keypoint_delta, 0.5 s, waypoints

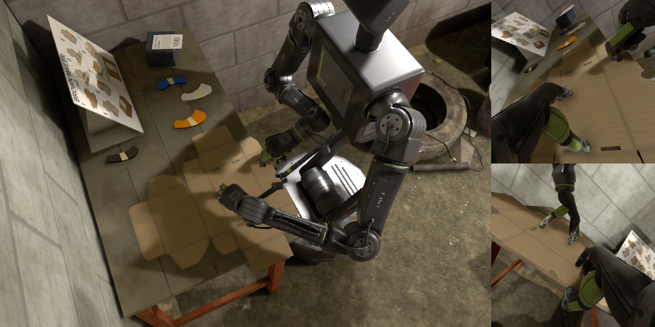R 52 1180 653, -35 92 -17, -83 -39 -41, 28, tips 16 17 106, 16 77 107, 6 44 75, -10 40 66, -22 39 60. L -49 1180 516, 4 100 8, 64 3 -77, 96, tips 15 13 122, 21 -105 125, 4 -110 125, -12 -107 121, -27 -101 104. Base. Camera 1995, -2 87 49, 100 2 0

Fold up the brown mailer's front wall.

R500500500504502501496498498t500500499i500500500m500500499r500500501l501500500 L502508501500496504512502492t502495502i500499499m501513503r500500500l499497498 B500500500
